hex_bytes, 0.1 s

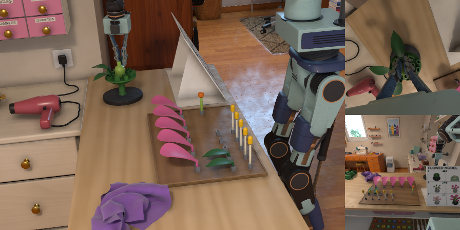R -243 606 1820, -1 100 5, 99 2 -13, 8. Base. Camera 1527, -3 42 90, 100 7 0

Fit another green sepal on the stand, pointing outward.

8017FF81C800800800FFF800800800
